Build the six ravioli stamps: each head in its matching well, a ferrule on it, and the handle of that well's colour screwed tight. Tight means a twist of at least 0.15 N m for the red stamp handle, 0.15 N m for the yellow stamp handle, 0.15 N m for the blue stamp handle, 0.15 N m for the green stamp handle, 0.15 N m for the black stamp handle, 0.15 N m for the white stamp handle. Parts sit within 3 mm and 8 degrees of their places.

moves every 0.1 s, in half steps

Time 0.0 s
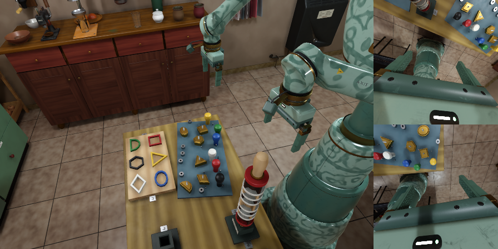C545 R516639456499600500462500593110e571549489 L559625360501600500463500593110e625575331

hold
L500484500e495498494
L500458500e491496491
L502432500e490496501
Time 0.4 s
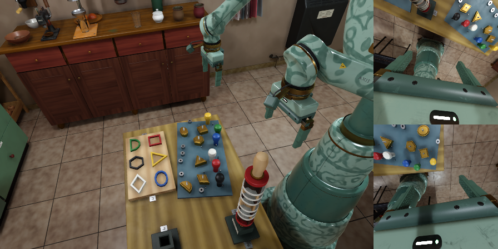C545 R516639456499600500462500593110e571549489 L559618360501600500463500593110e624574330

L502414500e484492502
R502498500 L502406502e473486495
L500404502e457474472
L498412500500500500500e436456430
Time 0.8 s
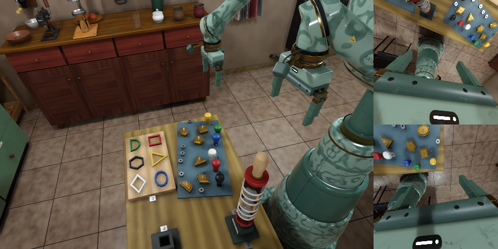C545 R516639456499600500462500593110e571549489 L559598361500600501463499593110e618571328

L498428498e430440407
L502454496e446446429
L504480498
hold
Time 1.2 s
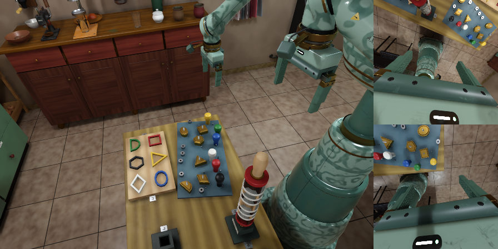C545 R516639456499600500462500593110e571549489 L559590360500600500463500593110e608562314

L502498502500500498500
hold
hold
hold
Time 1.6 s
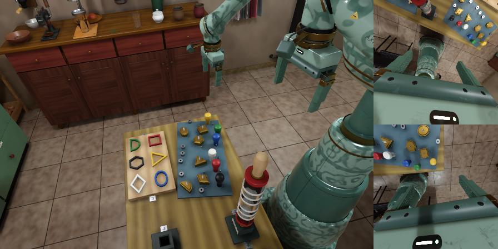C545 R516639456499600500462500593110e571549489 L559590360501600500463500593110e607561314

R503500492500502500500
R506500479500504502500e492494497
R510502465500506504500e483488496
R519506456500508504500e481486496
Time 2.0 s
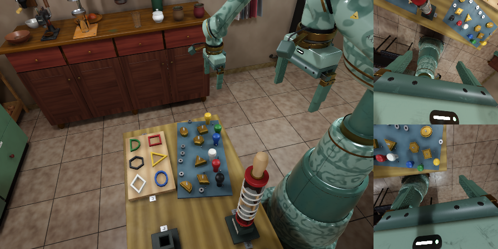C545 R518639450497600500466499594110e570548489 L559590360501600500463500593110e608561314

R529508453500512502500e479484494
R537508454500514502500e477482494
R544508459498514500500e477480494
R553510470498516498500e477478496
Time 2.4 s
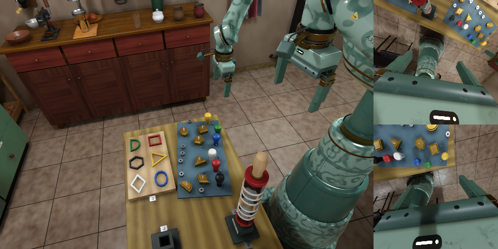C545 R527641441497600500476499597110e565544487 L559590360501600500463500593110e607561314

R554510482500518498500e480476498
R553508490500516496500e484480498
R548506495500514496500e488482499
R538506500500512496500e490486499
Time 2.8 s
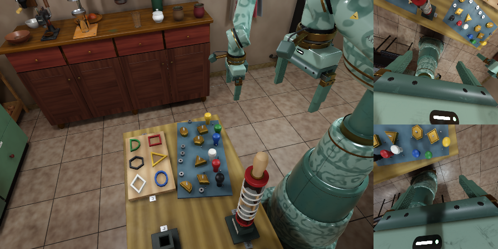C545 R537643439499600500487500599110e561540487 L559590360501600500463500593110e608561314

R522504502e494492501
R510500501500502498500
hold
hold
hold
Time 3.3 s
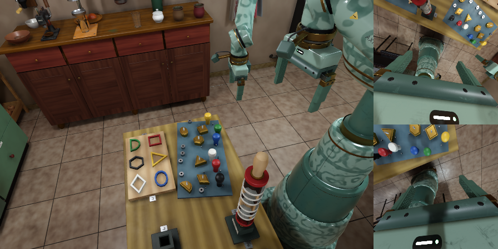C545 R540644439500600500490500599110e560539487 L559590360501600500463500593110e607561313

B502499504
B507496512
B513492521
B518489530
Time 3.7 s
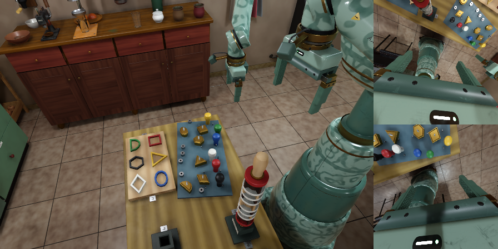C545 R535643436500600500486500599110e554539485 L557590358500600500459500591110e607561313

B522487537
B525486542
B527485544
B527485545
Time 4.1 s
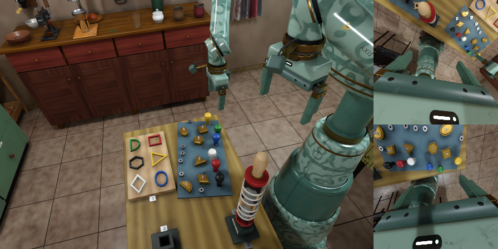C545 R517644424500600500474500597110e530539475 L548590349501600500448500586110e604561311

B526486543
B524487539
B520489532
B515491525
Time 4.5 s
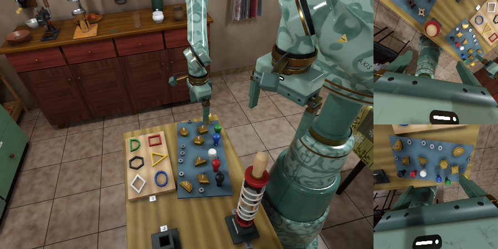C545 R501644410500600500463500593110e508539462 L541590339501600500439500579110e601561308

B509494516
B504498507
hold
hold
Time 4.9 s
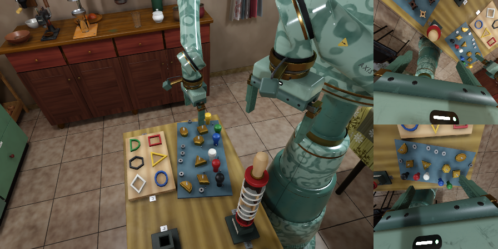C545 R498644406500600500460500592110e503539458 L540590337501600500436500577110e601561307

hold
hold
hold
hold
